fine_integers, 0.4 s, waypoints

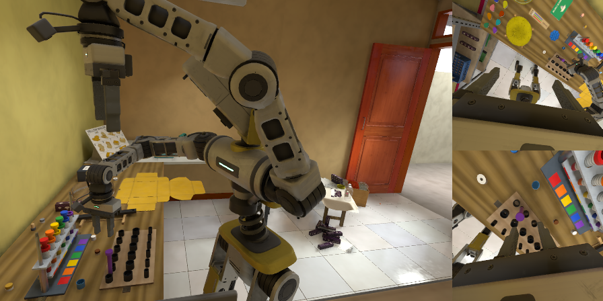R 416 -263 170, 0 -1 -100, 69 -72 1, 40. L 439 78 611, 0 0 -100, 0 -100 0, 110. Base. Camera 517 573 693, -55 -79 -27, -83 56 7
41589,-26278,17034,29043,11613,-92,3981,43949,7783,61134,31410,23,23,11000,0,0,0

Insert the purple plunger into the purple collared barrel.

40752,-24455,13010,29058,11711,-204,3981,43969,7732,61109,31411,26,23,11000,0,0,0
